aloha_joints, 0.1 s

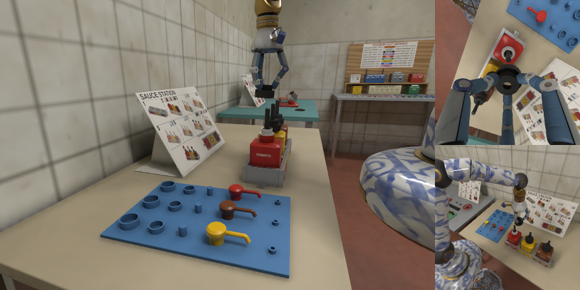R joints -7 22 -42 96 16 68 -41, 462 -196 285, -1 0 -100, 100 3 -1, 34, tips 0 -25 146, 22 13 146, -21 12 146. Torso joints 568. Base. Camera 346 524 314, 34 -90 -29, -94 -35 -2
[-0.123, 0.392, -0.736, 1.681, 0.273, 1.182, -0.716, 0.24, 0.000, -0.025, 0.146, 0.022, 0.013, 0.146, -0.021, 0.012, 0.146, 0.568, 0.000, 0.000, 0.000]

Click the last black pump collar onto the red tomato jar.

[-0.116, 0.404, -0.728, 1.696, 0.285, 1.149, -0.725, 0.13, 0.000, 0.002, 0.132, -0.010, -0.008, 0.123, 0.010, -0.006, 0.125, 0.568, 0.000, 0.000, 0.000]
